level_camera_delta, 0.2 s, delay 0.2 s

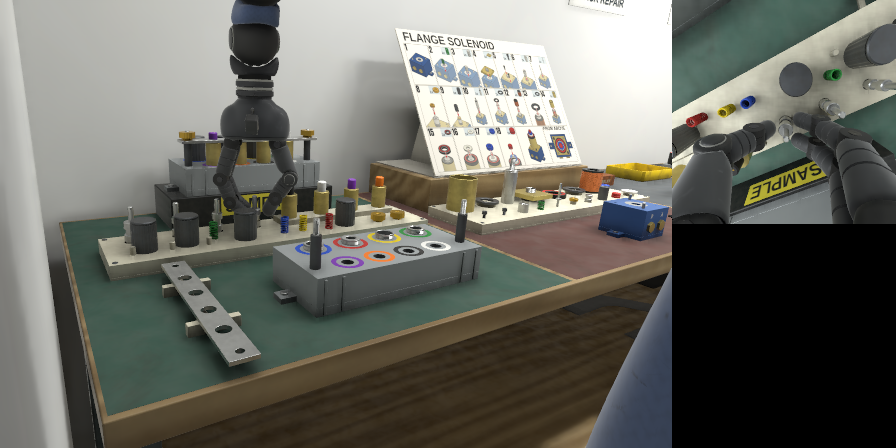R -128 207 799, 0 100 0, -100 0 -3, 21, tips 0 -22 177, 15 21 178, -15 21 178. Base. Camera 268, 1 28 96, 100 -4 0

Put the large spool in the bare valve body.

R501502500500500500495t500505500i500495500m500495500 B500500500
